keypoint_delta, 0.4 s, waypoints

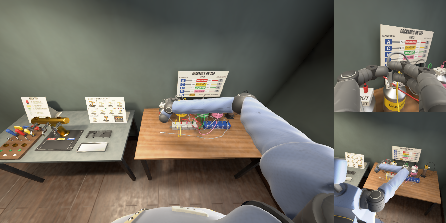R 75 615 790, 38 7 92, 92 2 -38, 4, tips 0 -16 158, 15 5 160, -15 17 160. Base. Camera 970, 0 70 72, 100 0 0

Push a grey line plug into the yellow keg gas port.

R509523599524484492515484492t500515491i500488492m500485493 B500500500
